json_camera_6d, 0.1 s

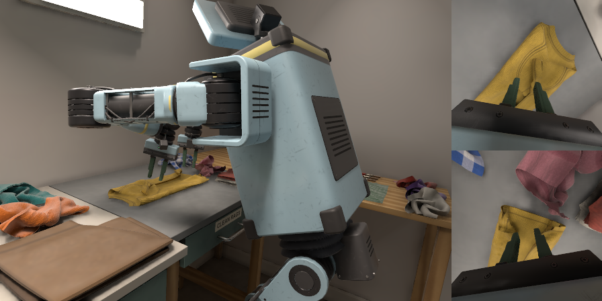R -157 59 1237, -13 98 17, 99 13 4, 30. L -247 88 1025, -26 95 18, -97 -26 -1, 30. Base. Camera 1192, 7 -98 -19
{"right": {"position": [-0.157, 0.059, 1.237], "rotation": [-0.015, -0.175, 0.984, 0.991, 0.128, 0.038], "gripper": 0.030}, "left": {"position": [-0.247, 0.088, 1.025], "rotation": [-0.032, 0.176, -0.984, -0.965, -0.260, -0.015], "gripper": 0.030}, "base": [0.000, 0.000, 0.000]}

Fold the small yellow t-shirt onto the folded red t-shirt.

{"right": {"position": [-0.155, 0.053, 1.233], "rotation": [0.004, -0.177, 0.984, 0.993, 0.119, 0.017], "gripper": 0.030}, "left": {"position": [-0.247, 0.082, 1.024], "rotation": [-0.045, 0.171, -0.984, -0.969, -0.248, 0.001], "gripper": 0.030}, "base": [0.000, 0.000, 0.000]}
